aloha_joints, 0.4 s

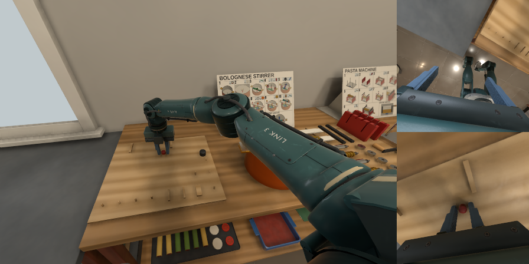R joints 90 4 -113 40 -72 76 53, 615 -94 21, 0 -1 -100, -34 -94 1, 27. L joints 130 64 -89 125 -53 109 -113, 291 248 310, 0 0 -100, 0 -100 0, 110. Torso joints 335. Base. Head -24 36. Camera 109 -36 479, 74 -33 -59, -41 -91 0
[2.274, 1.121, -1.560, 2.176, -0.927, 1.902, -1.973, 1.00, 1.564, 0.077, -1.976, 0.692, -1.263, 1.319, 0.921, 0.24, 0.335, 0.000, 0.000, 0.000, -0.419, 0.630]

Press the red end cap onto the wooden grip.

[2.274, 1.121, -1.560, 2.176, -0.927, 1.902, -1.973, 1.00, 1.564, 0.078, -1.975, 0.693, -1.263, 1.319, 0.921, 0.07, 0.335, 0.000, 0.000, 0.000, -0.421, 0.630]
